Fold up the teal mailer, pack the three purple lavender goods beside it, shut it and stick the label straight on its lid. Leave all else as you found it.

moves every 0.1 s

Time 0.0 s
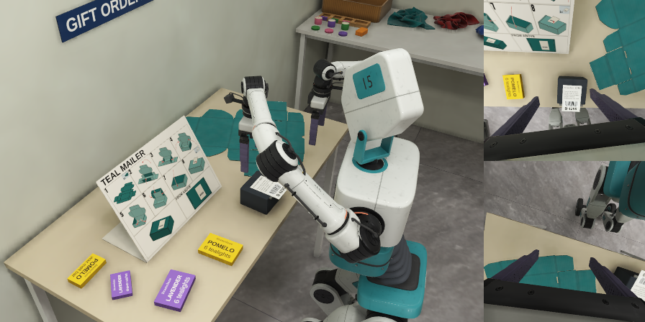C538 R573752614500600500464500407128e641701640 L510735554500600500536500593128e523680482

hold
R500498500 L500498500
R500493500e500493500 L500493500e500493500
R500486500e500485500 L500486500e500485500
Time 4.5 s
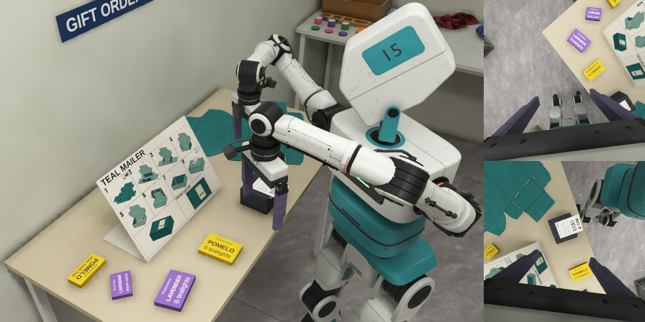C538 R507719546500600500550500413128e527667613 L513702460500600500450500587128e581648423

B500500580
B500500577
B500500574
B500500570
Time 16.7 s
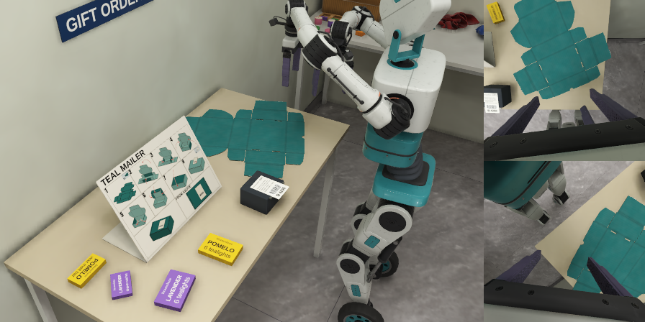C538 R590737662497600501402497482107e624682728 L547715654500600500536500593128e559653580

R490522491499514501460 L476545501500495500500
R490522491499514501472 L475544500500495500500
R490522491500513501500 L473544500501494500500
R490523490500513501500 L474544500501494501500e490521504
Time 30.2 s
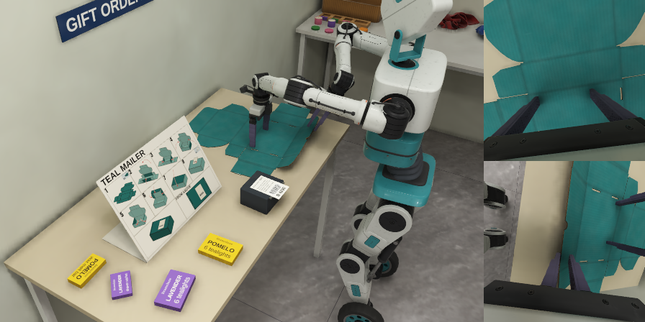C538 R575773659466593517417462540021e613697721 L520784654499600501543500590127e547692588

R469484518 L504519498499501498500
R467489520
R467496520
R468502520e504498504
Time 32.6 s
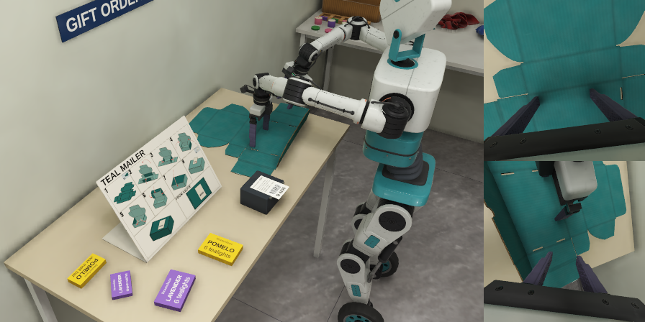C538 R547763692471595514447472580060e625694730 L520784654496600502543500590127e547690587

R479507533487539503500e501507501 L504505498504501509500
R477508529487539503500e497508498 L503505498504501510500
R474513521486538503500e491510495 L503505498504501509500
R472519512486537503500 L503505498504501509500e498494490
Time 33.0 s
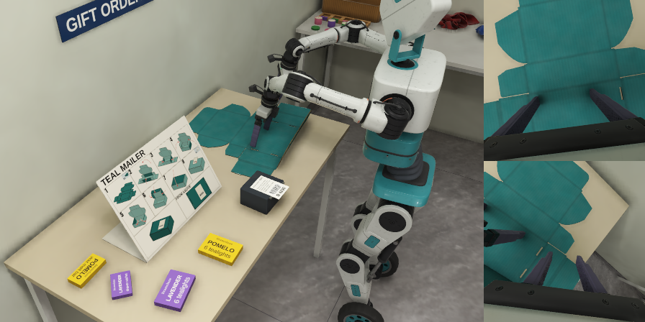C538 R537767704475596509503491600060e623698728 L521783654481598509544500590128e546683582

R473529506487533503500 L503505498504501509500e496500489
R476537500489526503500 L503506498504501509500e496503491
R486527499494515502500 L503510498
L502513498
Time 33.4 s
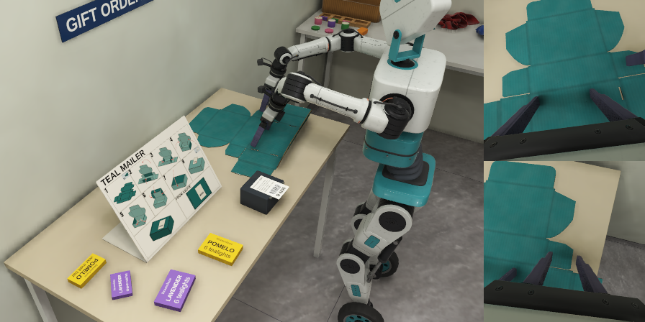C538 R528778705475597504540507591060e617705723 L521783654468594516544500590128e545682578

R499502500
hold
hold
hold
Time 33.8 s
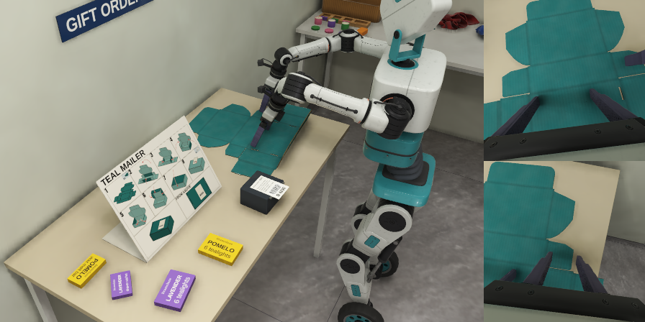C538 R528779705474596504541507591060e617705724 L521783654468594515544500590128e545682578

hold
hold
R498502501
hold
R498502500
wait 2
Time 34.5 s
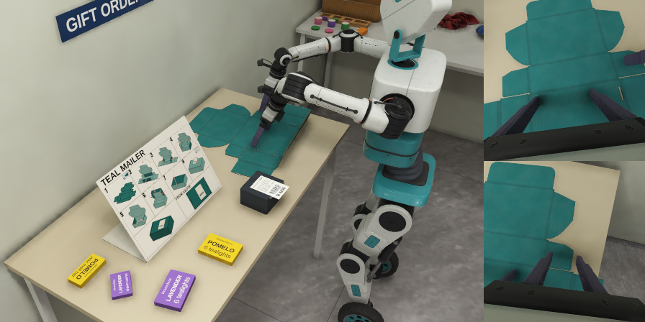C538 R528779705474596504541507591060e617706723 L521783654468594515544500590128e545682578

R499501500
R499505500
R499511500
R498514499
R497512497
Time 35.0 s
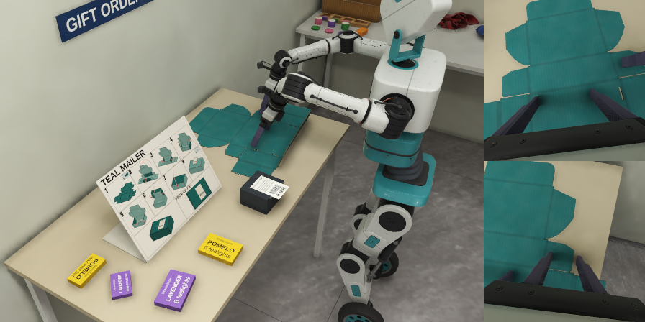C538 R528782705474596504541507591060e616707723 L521783654468594515544500590128e545682578

R497508495
R497505494
R496505492499500500500
R495505489
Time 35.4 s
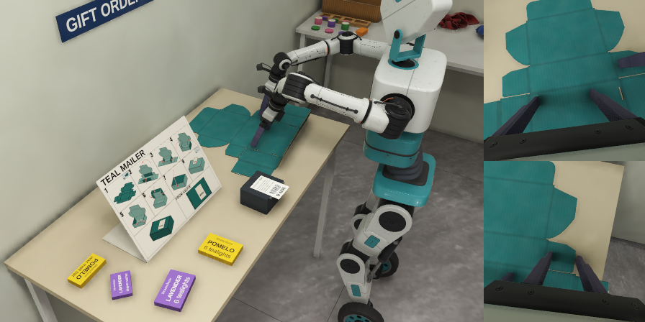C538 R527783704474596506541506591061e615707722 L521783654468594515544500590128e545682578

R494504488
R494503488
R494501487
R494499488
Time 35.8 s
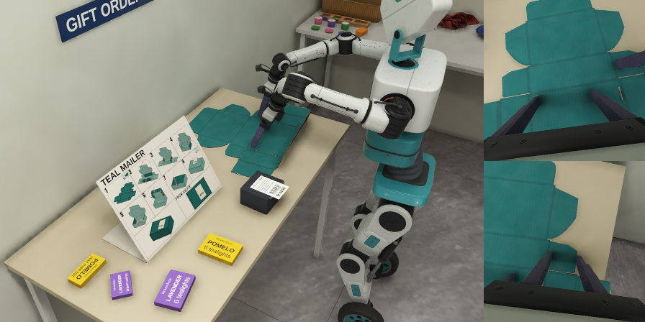C538 R526783703475597507542504591062e614707720 L521783653468594515544500590128e545682578

R495496489 L503514500500501499500
R496492489
R496491489
R495492489
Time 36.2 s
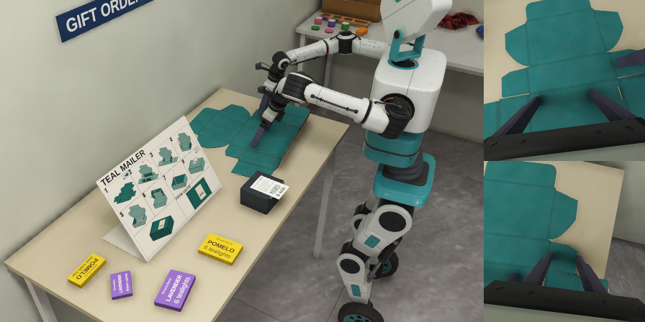C538 R526781702475597507542504591062e614706720 L521783653468593516544500590128e545682578

R495492488
R495492488
R495493487
R495495487
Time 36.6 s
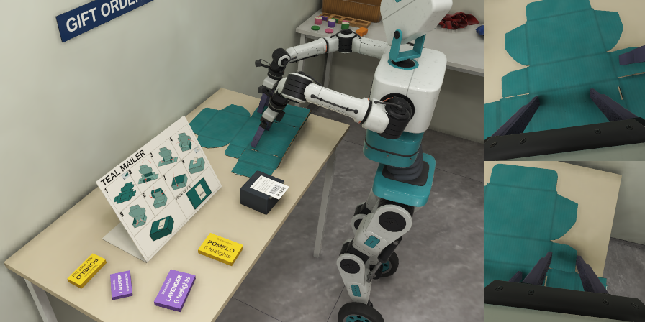C538 R526777702475597507542504591062e613704720 L521783653468593516544500590128e545682578

R495495487
R494496487
R497500493495499502500
R502506504491499504500
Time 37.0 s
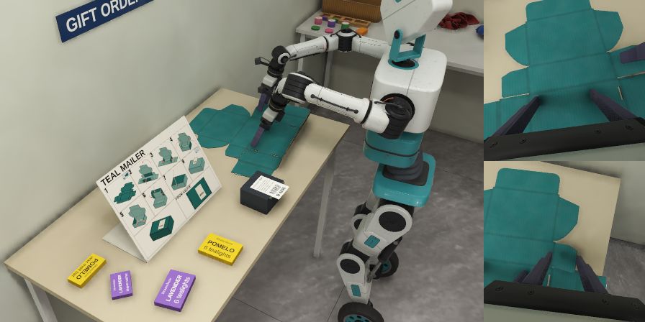C538 R525774700474596506542505591061e613703720 L521783653468593516544500590128e545682578

R505514511489500504494
R506521513489500504500
R503520509492500504490
R499512501494500503500
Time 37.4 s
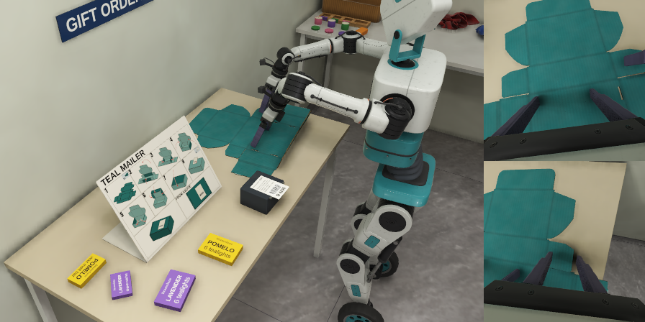C538 R528781704468594493540521589060e622709727 L521783653468593516544500590128e545682578

R496503495494500502500
R494498491491500503500
R494494490489500504500
R493491488488500505490
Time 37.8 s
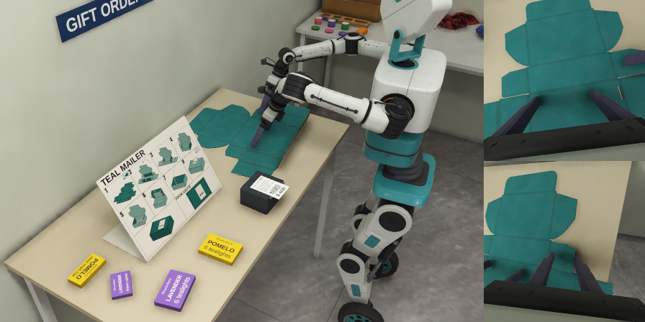C538 R527780703464592483540532586052e624711728 L521783653468593516544500590128e545682578

R490492481491499505489
R488498474497499502500
R489505474502499498470
R492508482506500497500
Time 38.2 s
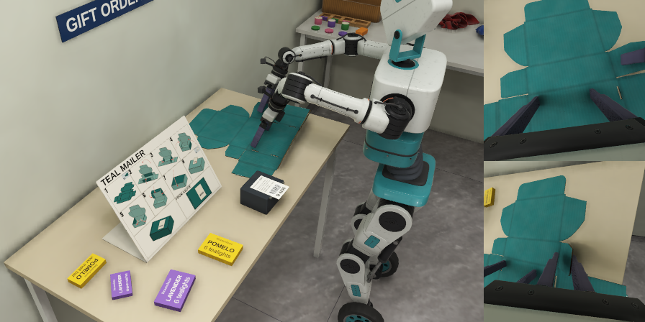C538 R524777697461590478538537585031e622712726 L521783653468593515543500590127e545682578

R492511490506499495481
R491511498503498492500
R493513502501499491500
R495514503501500492500
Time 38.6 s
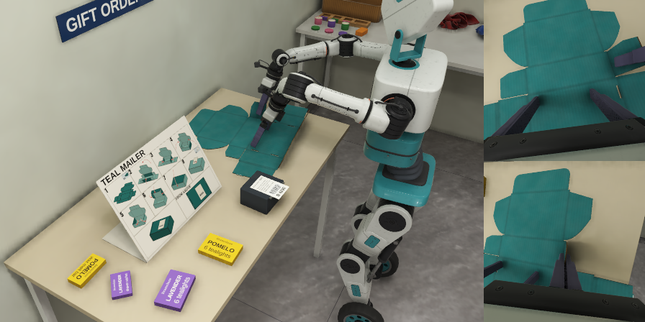C538 R521779693469594484538528588003e614710720 L521783654467593516542500591128e545682579

R497514503501501493500
hold
hold
hold
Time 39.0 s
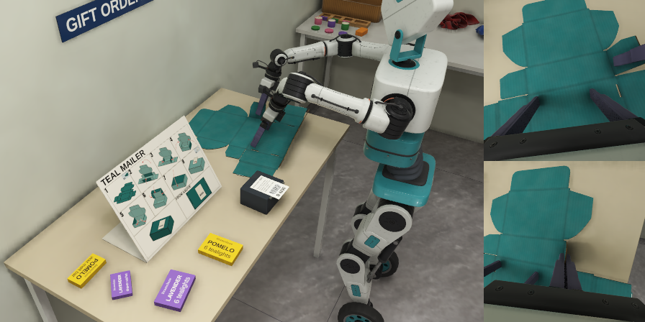C538 R521779693470594485537526589002e613710719 L521783654467593516543500590128e545682579

R499514503491502499500
R499513503482501504500
R500512503479499510500
R500509501482497514500
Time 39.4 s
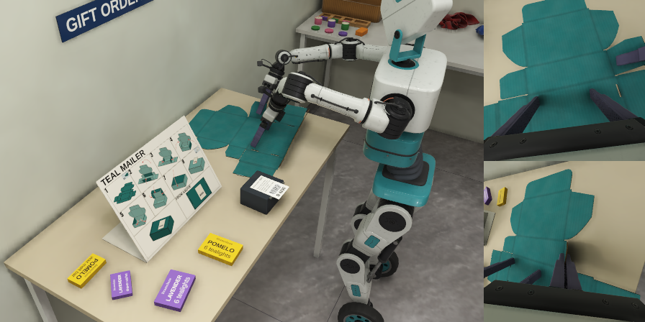C538 R521779695460583461530552580002e621716725 L521783654467593516543500590128e545682579

R501505499487495520500
R502502497491493524500
R503499496495490527500
R505497495499486528500 L503514499499502498500
